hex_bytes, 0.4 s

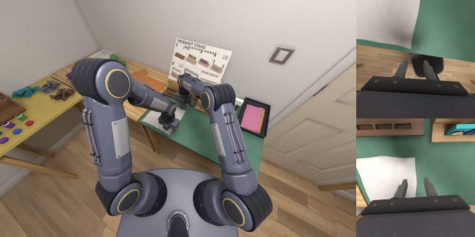R 39 646 555, 0 100 0, 90 0 -43, 44. L -50 648 364, 1 100 0, 91 0 -42, 42. Base. Head 5 55. Camera 758, 0 82 57, 100 0 0

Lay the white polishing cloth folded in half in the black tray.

7FF7FA8018008008009A67FF7FA8018008008009D5A9FC88772800800
